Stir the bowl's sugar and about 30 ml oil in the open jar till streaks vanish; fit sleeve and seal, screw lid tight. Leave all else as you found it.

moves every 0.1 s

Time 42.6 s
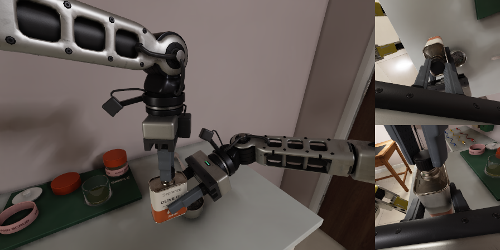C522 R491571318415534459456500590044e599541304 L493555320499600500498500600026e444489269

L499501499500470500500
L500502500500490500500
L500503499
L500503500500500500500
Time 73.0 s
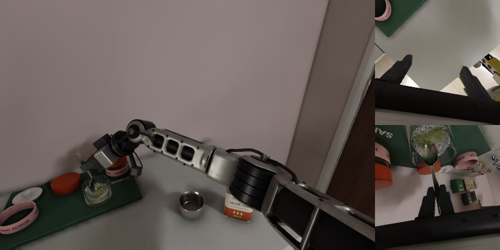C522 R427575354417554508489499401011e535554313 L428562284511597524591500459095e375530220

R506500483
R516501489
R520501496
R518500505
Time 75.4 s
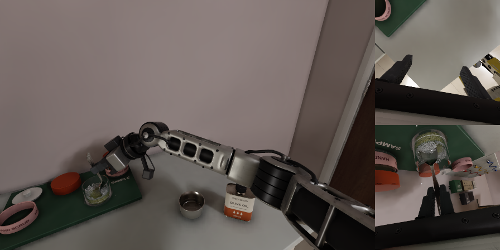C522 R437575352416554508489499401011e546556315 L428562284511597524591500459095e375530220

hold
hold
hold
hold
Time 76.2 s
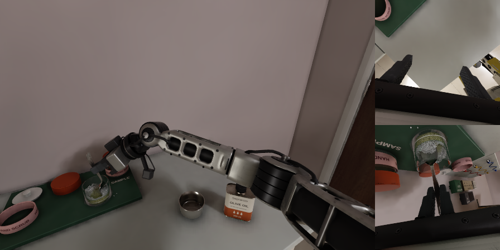C522 R437575352416554508489499401011e546556315 L428562284511597524591500459095e375530220

R497494500 L489508514501492501500
R494490501 L481514524502486502500e501500506
R493485501 L475519533503481502500e501501509
R493481500 L471522538504478502500
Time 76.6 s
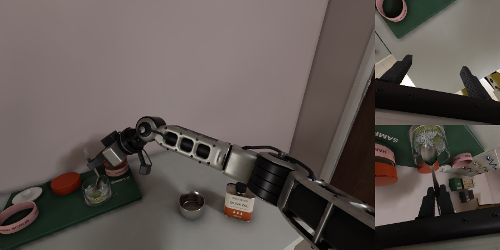C522 R435571352416554508489498401011e544553315 L420568294504596528597503478095e375531223

R493478500 L470524539504476502504
R495474501 L470524540505476501500
R498472502501499499500 L469523541506477501500
R505480505505495496500 L469523540507477501500
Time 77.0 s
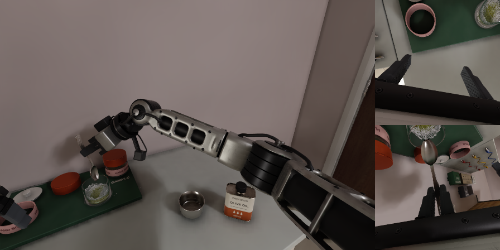C522 R433560352417555508490499401011e541547316 L407578312491594533599505513099e376534231

R514492509510489493500 L469523540508477501500
R526508515516481488500 L470522539508478501500e507506522
R535521521522474484500 L473521536508480500500e507506521
R540528524524471482500 L479515528507485500500e506506516
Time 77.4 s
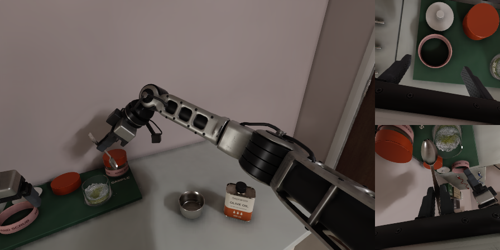C522 R443562359426567501518522404011e540542316 L394588328479590538589502545099e379537240

R541529525525470481500 L486510518505490500500
R542528526526470481500 L494504509503495500500
R543528526526470482500
R542528527526470482500 L500500501
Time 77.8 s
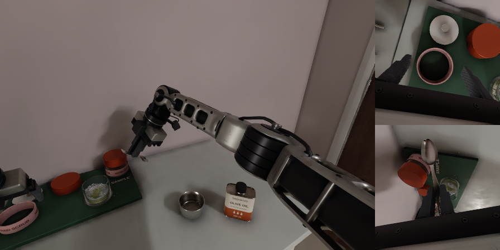C522 R461575370447585501565541436011e538539316 L390591333475588540585500553099e380538243

R542528528526470481500
R542527529526470481500 L500500500
R542527529526471481500
R541526530526471482500
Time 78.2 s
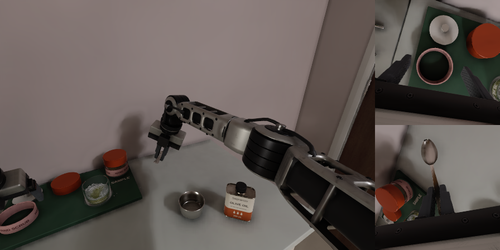C522 R480587383470593518594533488011e542540317 L390591333475588540585500553099e380539243

R540525529525471482500
R535525526522474484500
R528524521518478487500
R518521513512486492500
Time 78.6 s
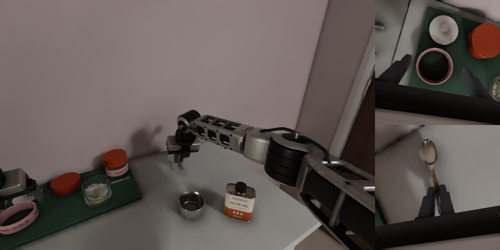C522 R495598394481590540594506533011e553545317 L390591333475588540585500553099e380539243

R508517506506494496500
R502510502
R500504501
R500501500500500500500
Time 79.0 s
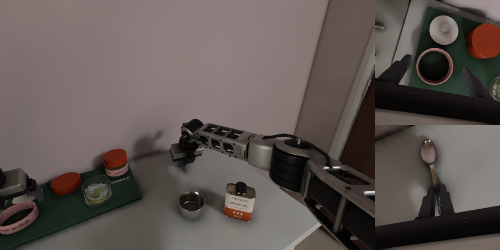C522 R498603396482588543592501538011e555548317 L390591333475588540585500553099e380538243

R500501500500500500525
hold
R500501500
hold
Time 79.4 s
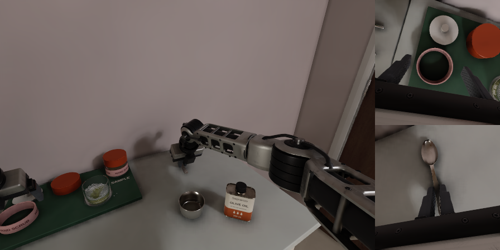C522 R498603396482588543592501538011e554548317 L390591333475588540585500553099e380539243

hold
hold
hold
hold
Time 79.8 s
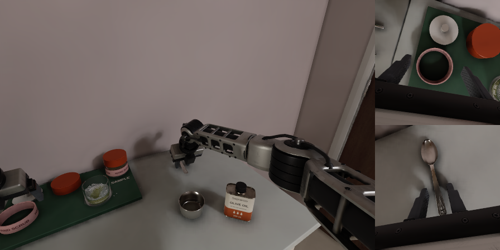C522 R498603395482588543592501538036e554548317 L390591333475588540585500553099e380539243

R501495499 L500506500
R502488497 L499513500
R505480493501500500500 L498519500500499500500
R508476487502500501500 L498521500
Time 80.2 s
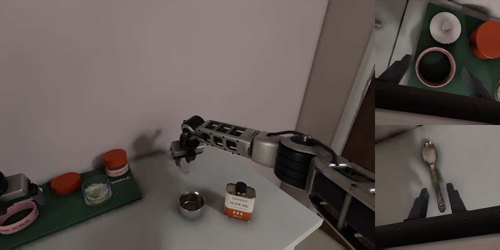C522 R498598394481588544592500538036e558545317 L390596333475588540585500553099e381540243

R515477478503500501500 L499515500
R522480469504501501500 L500507499
R526482464504501502500
R527483462505501503500 L500501500500500500478
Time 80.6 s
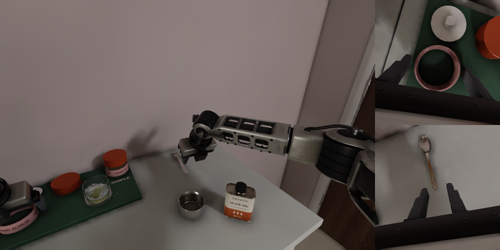C522 R507589381480585550593500537036e578541314 L390600333475588540584500554099e381542243

R528483461505501502500
R528483461505501502500
R527484463505501502500
R525486466505501502500
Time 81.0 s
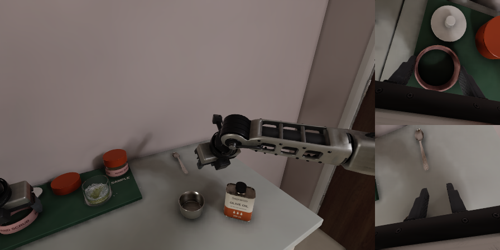C522 R519582364478579557593500536036e598539305 L390600333475588540584500554078e381542244

R519489474503501501500
R512493483502501501500
R505497492
hold
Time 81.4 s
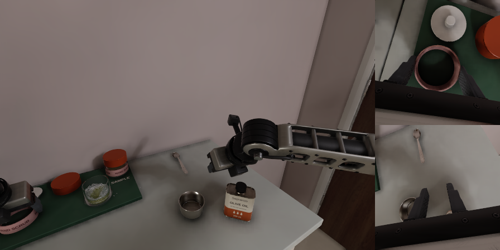C522 R525578356477576561594500535036e605539299 L390600333475588540584500554078e381542244

hold
R500500501 L500496500
Re500496501 L501490500500501500500
L507481503500506500500
